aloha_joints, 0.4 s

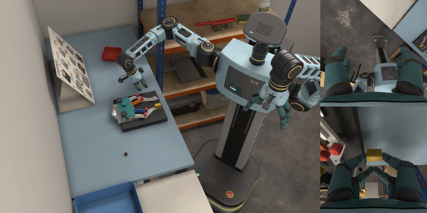R joints 92 114 -106 102 -85 98 -65, 200 -532 64, -33 23 -92, -58 -81 1, 25, tips 19 -19 130, 19 22 131, -19 4 130, -19 -5 130. L joints 162 15 -136 59 -26 115 -60, 412 166 532, 0 0 -100, 0 -100 0, 112, tips 19 66 131, 19 -66 131, -19 -66 131, -19 66 131. Torso joints 713. Base. Camera 1196 265 1375, -54 -36 -76, -58 81 2
[2.820, 0.262, -2.365, 1.028, -0.453, 2.013, -1.053, 1.00, 0.019, 0.066, 0.131, 0.019, -0.066, 0.131, -0.019, -0.066, 0.131, -0.019, 0.066, 0.131, 1.609, 1.984, -1.848, 1.786, -1.475, 1.710, -1.143, 0.23, 0.019, -0.019, 0.130, 0.019, 0.022, 0.131, -0.019, 0.004, 0.130, -0.019, -0.005, 0.130, 0.713, 0.000, 0.000, 0.000]

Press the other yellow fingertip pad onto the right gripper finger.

[2.819, 0.260, -2.365, 1.023, -0.453, 2.015, -1.055, 1.00, 0.019, 0.066, 0.131, 0.019, -0.066, 0.131, -0.019, -0.066, 0.131, -0.019, 0.066, 0.131, 1.644, 2.156, -1.799, 1.921, -1.291, 1.593, -0.426, 0.09, 0.019, 0.003, 0.120, 0.019, -0.014, 0.113, -0.019, -0.024, 0.109, -0.019, 0.023, 0.109, 0.712, 0.000, 0.000, 0.000]
